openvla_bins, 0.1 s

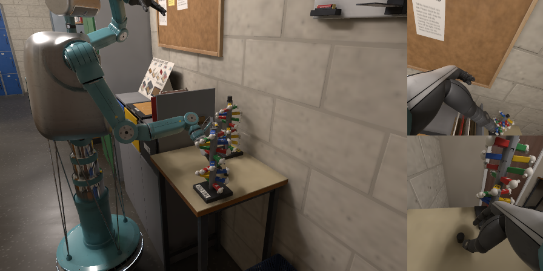R 65 120 1115, 57 76 32, 0 38 -92, 27, tips 15 18 124, 15 76 126, 7 43 74. L -237 -610 1282, 65 71 -28, -61 27 -74, 96, tips 15 12 123, 21 -106 124, 4 -106 125. Base. Camera 595, 0 -92 -38

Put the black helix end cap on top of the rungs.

133 135 131 128 128 128 59 128 130 128 128 126 128 128 128 128 128 128 128 128 128 128 255 128 128 128 128 128 128 128 128 128 128 128 128
